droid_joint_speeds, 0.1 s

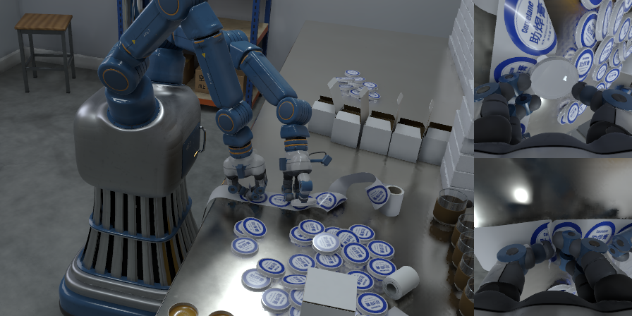R joints 3 31 -23 121 -2 9 -24, 435 -315 15, 25 1 -97, 97 3 25, 0, tips 0 -10 107, 15 8 111, -15 8 111. L joints -41 88 -13 36 20 39 140, 567 -340 44, 23 -52 -82, 33 -75 57, 45, tips 0 36 108, 17 -35 110, -17 -28 108. Torso joints 69. Camera 639 -1519 803, -17 85 -49, 97 23 6

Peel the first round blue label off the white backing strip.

[-0.01, 0.00, 0.00, 0.00, 0.00, 0.00, 0.00, 1.00, 0.000, 0.000, 0.000, 0.000, 0.000, 0.000, 0.000, 0.000, 0.000, 0.03, 0.05, 0.01, -0.02, 0.01, -0.04, -0.03, 0.74, 0.000, 0.000, 0.000, 0.000, 0.000, 0.000, 0.000, 0.000, 0.000, 0.000]
